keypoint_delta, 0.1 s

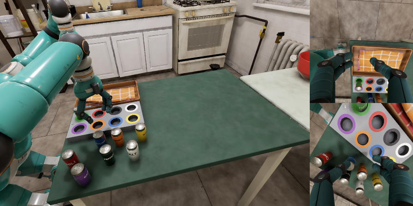R -224 363 421, -1 100 0, 56 0 83, 51, tips 0 -35 145, 12 34 146, -12 34 147. L -392 301 744, 0 100 0, 98 0 20, 40, tips 0 29 145, 12 -28 147, -12 -28 146. Base. Camera 480, -4 61 79, 100 6 0

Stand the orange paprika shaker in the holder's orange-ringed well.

R521501485499500496504500504t500499500i500501500m500500500 L500500500505500501496500499t500500500i500500500m500500501 B500500500
